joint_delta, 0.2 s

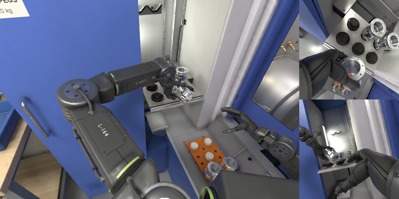R joints 11 29 -26 123 52 -27 39, 478 -13 998, 16 92 -36, 89 2 46, 81, tips 13 -11 103, 18 89 104, 3 89 105, -11 90 103, -24 88 85. L joints 110 55 -108 103 -88 56 -31, 588 184 1057, 41 -78 -48, -19 -59 79, 67, tips 11 1 105, 18 -81 105, 3 -77 105, -10 -73 102, -23 -74 92. Torso joints 710. Base. Camera 5 220 1478, 75 14 -64, 17 -99 -2

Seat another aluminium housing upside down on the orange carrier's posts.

R494424530498505551536500t500500501i500500500l500500500 L435553545572588377507485t504458497i499533497m501517498l500500500 B500500500
